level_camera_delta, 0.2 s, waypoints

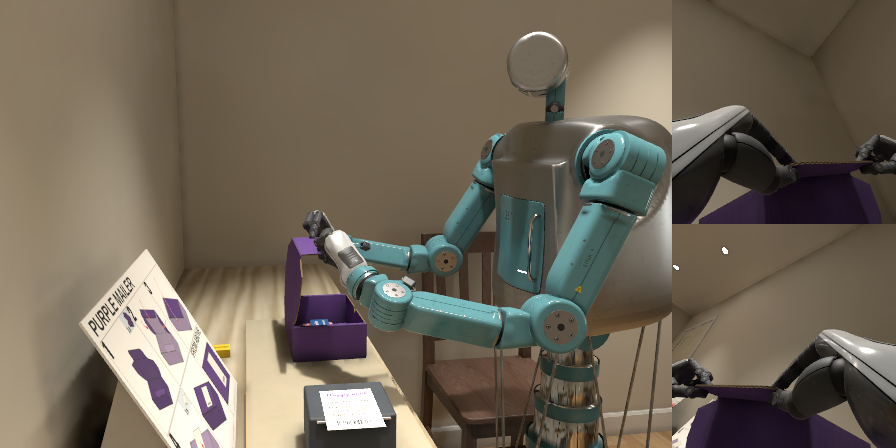R -55 224 1312, -20 20 -96, -36 -93 -12, 0, tips 14 39 124, 17 50 125, 6 45 63. L -29 224 1144, -48 20 85, 38 92 0, 0, tips 14 -39 124, 17 -51 125, 7 -45 63. Base. Camera 456, 0 15 99, 100 0 0

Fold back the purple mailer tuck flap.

R499504500501500499500t502523490i504474487m500500500 L500503500500501499500t503478491i505525487m500500500 B500500500
